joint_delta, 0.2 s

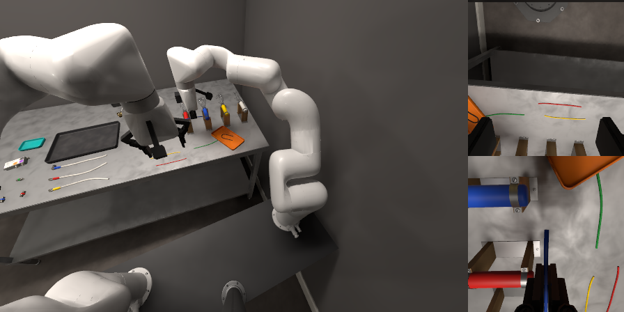R joints -15 46 66 70 -41 88 141, 626 -85 145, 0 0 -100, -99 11 0, 3. L joints 37 -16 9 105 3 91 -134, 318 42 291, 0 0 -100, 0 100 0, 89. Camera -34 -29 647, 55 -23 -81, -39 -92 0

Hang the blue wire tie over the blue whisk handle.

R470510491481493502446497 L500501500499500500500500
